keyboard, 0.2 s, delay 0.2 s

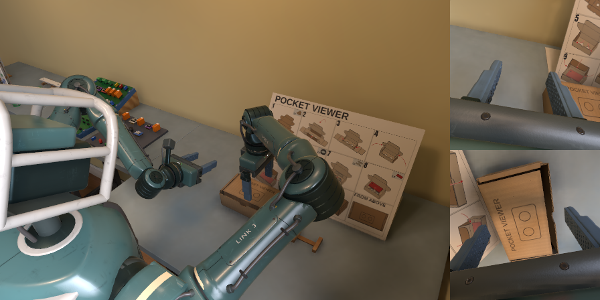R 51 635 690, 0 100 0, -58 0 -81, 101. L -104 614 782, 57 29 77, 80 2 -60, 60. Base. Camera 744, -4 60 80, 100 7 0

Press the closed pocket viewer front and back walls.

R> f3 w1 z9
